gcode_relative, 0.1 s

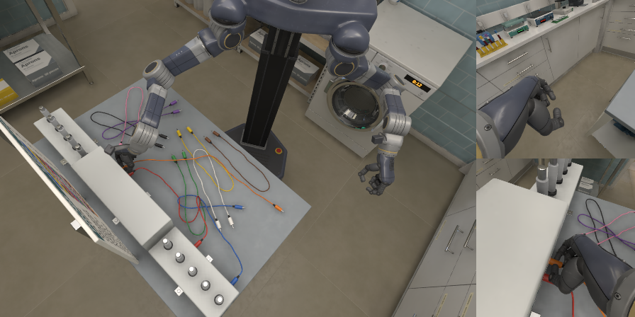R 569 -462 46, 47 0 -88, -51 -82 -26, 1, tips 17 35 106, 18 57 109, 6 46 62, -10 44 55, -22 42 50. L 443 399 131, 24 -35 -91, -82 -57 0, 9, tips 17 -30 106, 18 -65 108, 7 -43 74, -10 -40 66, -21 -39 60. Base. Camera 920 -46 982, -48 -2 -88, -22 97 10

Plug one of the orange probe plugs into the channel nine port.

T1 G91 G1 X0.0 Y0.0 Z0.0 A0.0 B0.0 C0.0 S0.3
T1 M100 (thumb) -0.5 -7.5 4.0
T1 M100 (index) -1.6 7.5 4.5
T2 G91 G1 X0.0 Y0.0 Z0.0 A0.0 B0.0 C0.0 S9.5
